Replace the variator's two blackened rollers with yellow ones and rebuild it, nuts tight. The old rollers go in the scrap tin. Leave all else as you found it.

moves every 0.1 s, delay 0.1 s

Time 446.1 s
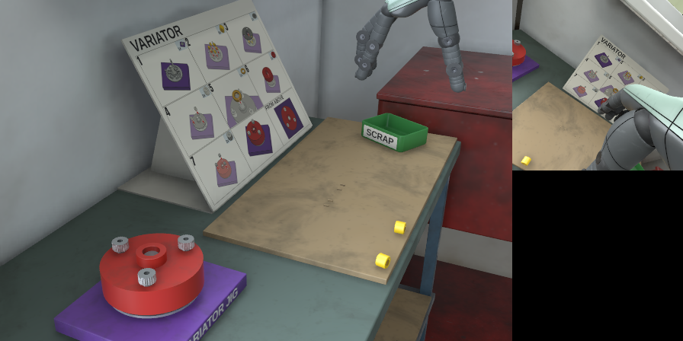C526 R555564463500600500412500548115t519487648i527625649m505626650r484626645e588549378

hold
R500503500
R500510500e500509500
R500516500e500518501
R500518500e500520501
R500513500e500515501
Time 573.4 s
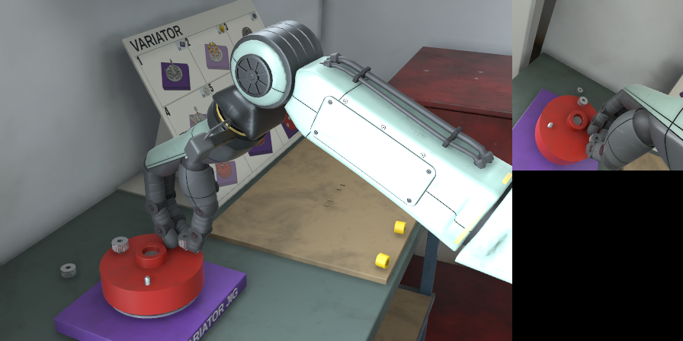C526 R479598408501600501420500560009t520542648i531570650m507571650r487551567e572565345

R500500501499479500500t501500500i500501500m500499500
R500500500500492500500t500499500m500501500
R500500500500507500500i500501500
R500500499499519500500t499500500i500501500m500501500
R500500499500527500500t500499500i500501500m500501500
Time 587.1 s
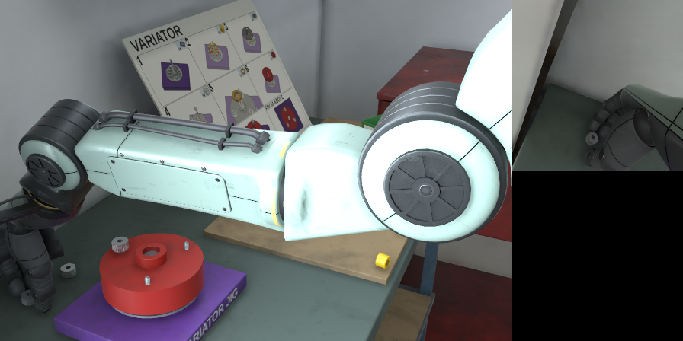C526 R431615405500600500433500574028t519532649i531580650m508580650r487548579e534548355

R500468500
R501462500
R503456499
R507455497500501499500
R518468493500504499500
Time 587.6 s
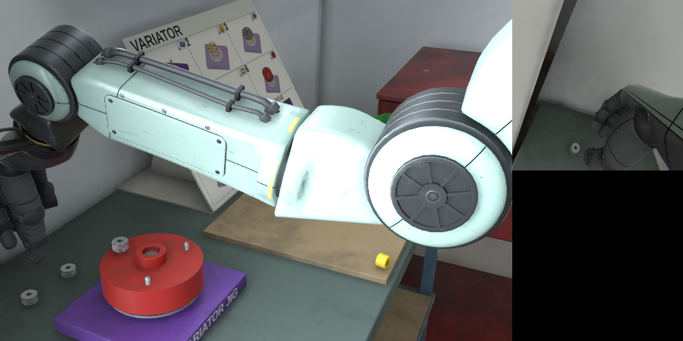C526 R432595405499600500433499574028t519532649i531580650m508580650r487548579e535549354

R527483491500508499500
R526494495500513499500
R520499500499516499500
R515501502499517499500
R513501503500517499500
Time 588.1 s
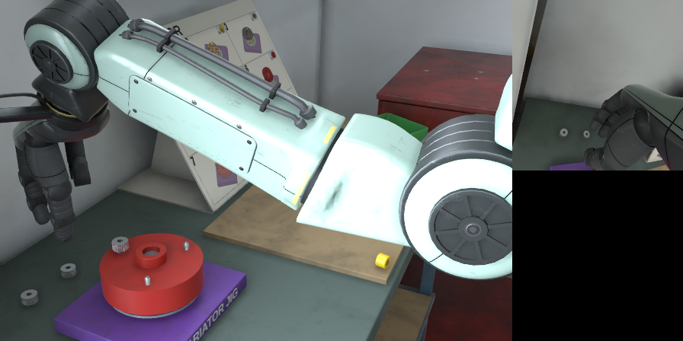C526 R444588403499600500450500587028t519532649i531580650m508580650r487548579e541553351

R513500503500517499500
R513500503500517500500
R513500503500518500500
R512501503500517499500
R511501504500517499500
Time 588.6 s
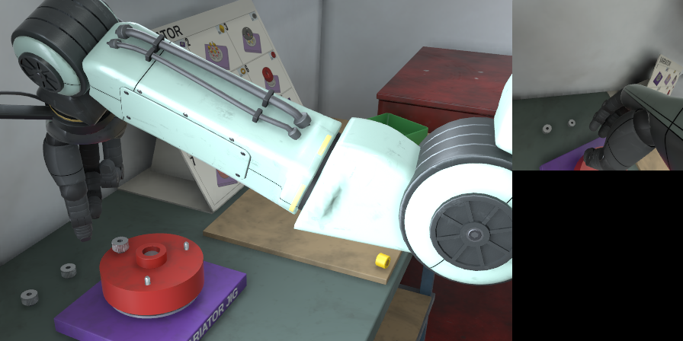C526 R451588404499600500482500598028t519532649i531580650m508580650r487548579e540553349

R512502504500517499500
R512503503500517499500
R511504503500516499500
R509507503500514499500
R508509503500511500500
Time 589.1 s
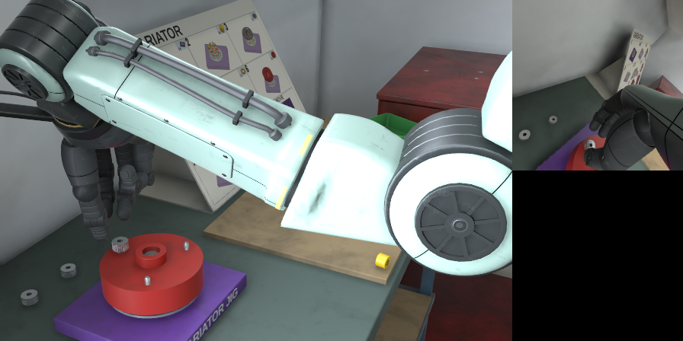C526 R457590406500600500513500599028t519532649i531580650m508580650r487548579e537552349

R504506502500506500500
hold
hold
hold
R500504500
R501507500
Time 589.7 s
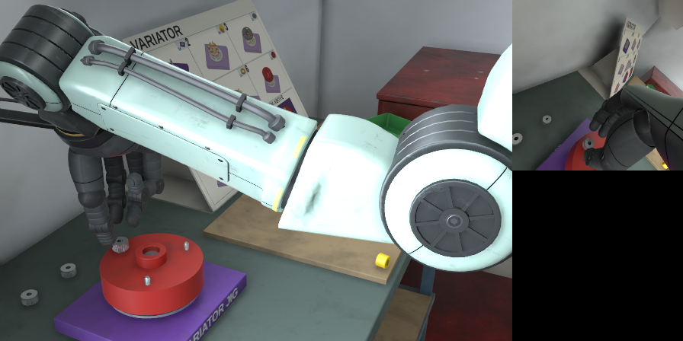C526 R459592407500600500521500598028t519532649i531580650m508580650r487548579e537551350

R501510500
R500511500
R500510500
R500508500
R500505500
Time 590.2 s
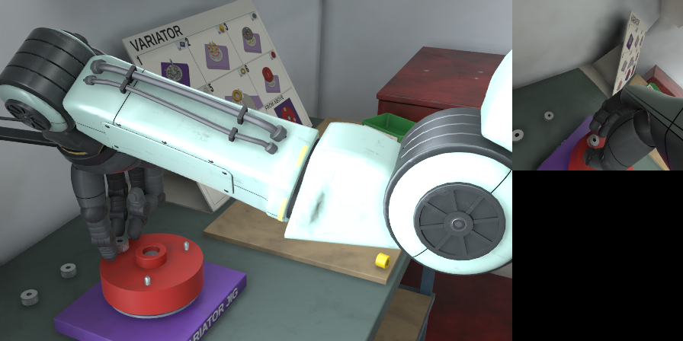C526 R459597407500600500521500598028t519532649i531580650m508580650r487548579e537552350

hold
Rt501503500i500498500m500498500
R500501500t500506500i500494500m500495500
hold
Rt500506500i500494500m500495500
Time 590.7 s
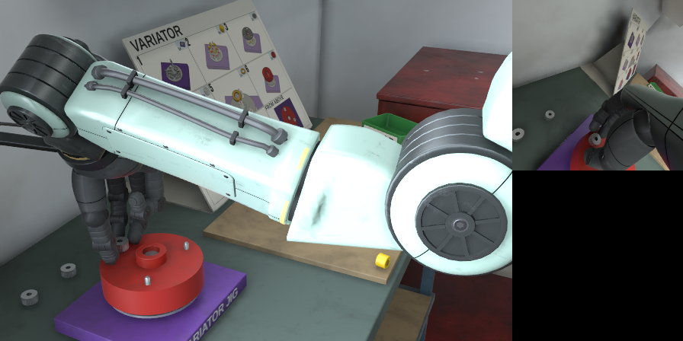C526 R459598407500600500521500598025t519534649i531578650m508578650r487548579e538552350

Rt500506500i500494500m500495500
Rt500506500i500494500m500499500
Rt500507499i500499499m500501499
Rt500504499
Rt501508497i499494498m500495498r500500499
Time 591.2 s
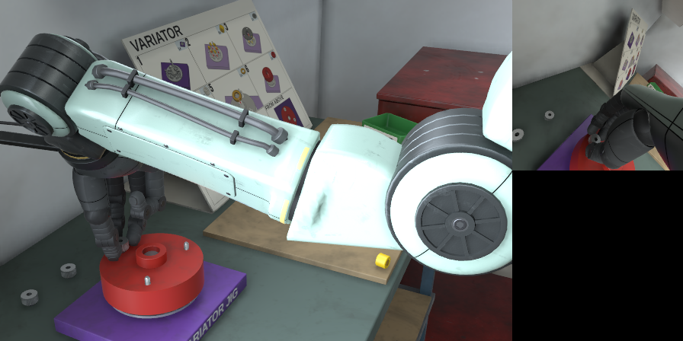C526 R459598407500600500521500598013t519540650i531572651m508574650r487548579e538552350

Rt502514495i498489497m499490497r500500497
Rt502519493i498486496m499488496r500500496
hold
Ri498489497m500492497r500500497
Rr500500497
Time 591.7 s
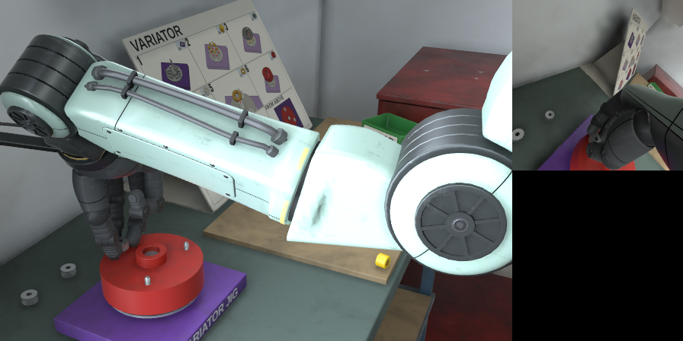C526 R459598407500600500521500598009t519542648i531570650m508572649r487548576e538552350

Rr500500497
R500501500500499500500t503522492i497488495m500490496r500501497
R501501499500492500500t503527489i497486494m499487494r500501497
R501501499500483500500r500501497
R501501500500473500500m499488495r500501497
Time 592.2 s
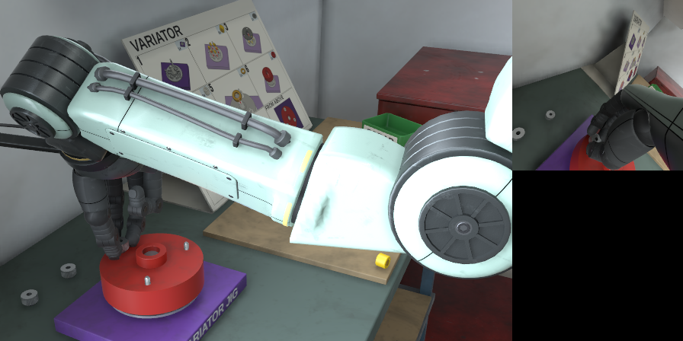C526 R459598407500600500516500599009t519543648i531570650m508572649r487549571e539553349

R501501500500465500500m500488495
R501501501500463500500
R501501501500464500500t503526490r500502499
R501501501500466500500
R501501501500467500500
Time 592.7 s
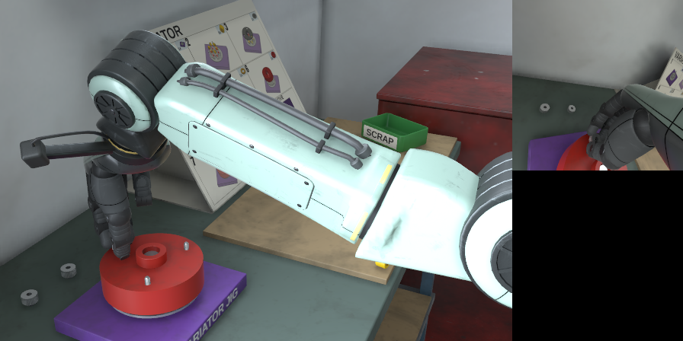C526 R459598407500600500456500590008t520543648i531569650m507571649r487551568e553559348

R501501501500468501500
R501501501499468501500
R500501501499468500500
R500501501500468500500
R500501501500467500500
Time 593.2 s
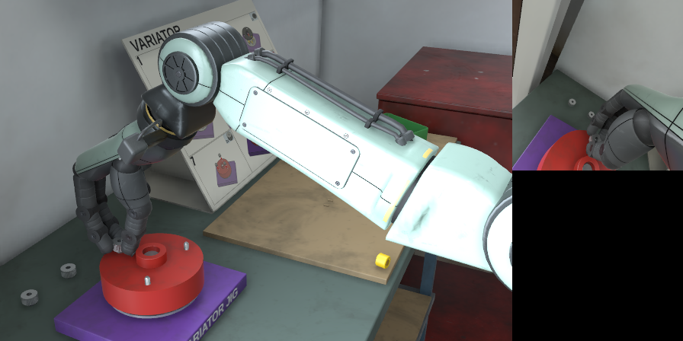C526 R459598407500600500412500548008t520543648i531569650m507571649r487552568e559561352

R500501501499467500500
R500501502499467500500
R500501502499466500500
R499501501500465500500
R499501501500462500500t501526490i497486495
